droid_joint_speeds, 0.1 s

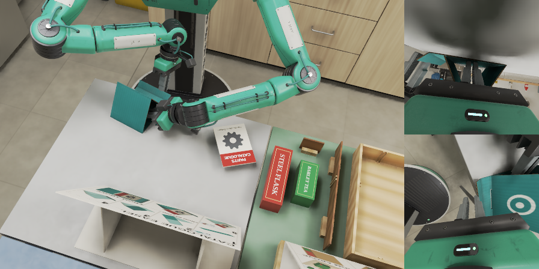R joints 79 10 -106 126 57 -98 50, 370 4 15, 34 -12 -93, 87 -33 36, 14. L joints 52 33 -71 98 107 -59 116, 491 -17 17, -28 -78 -56, 94 -34 0, 5. Torso joints 587. Base. Camera 1236 230 1053, -56 -5 -83, -16 99 5

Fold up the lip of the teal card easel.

[0.04, 0.21, 0.14, -0.05, 0.19, 0.18, -0.28, 0.86, 0.00, 0.00, 0.00, 0.00, 0.00, 0.00, 0.00, 0.93, 0.000, 0.000, 0.000, 0.00]
